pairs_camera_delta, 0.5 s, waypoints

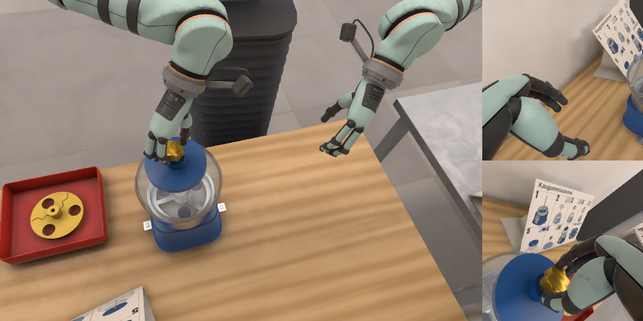R -115 -20 575, -7 50 86, -60 67 -43, 31, tips 13 17 104, 18 61 105, 2 61 105. L 153 -50 601, -49 40 77, 9 -86 50, 52, tips 13 -7 105, 18 -72 105, 4 -71 105. Camera 825, 8 -50 -86

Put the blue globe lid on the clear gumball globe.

R: position x=-1 y=+0 z=+0 rotation rx=+4.8 ry=-30.1 rz=-52.1 grip=+16 thumb thumb_x=+0 thumb_y=-7 thumb_z=+0 index index_x=-1 index_y=+8 index_z=+0 middle middle_x=+1 middle_y=+9 middle_z=+0 | L: position x=-1 y=-1 z=+0 rotation rx=+0.0 ry=+0.0 rz=-0.1 grip=+1 thumb thumb_x=+0 thumb_y=+1 thumb_z=+0 index index_x=+0 index_y=+0 index_z=+0 middle middle_x=+0 middle_y=+0 middle_z=+0
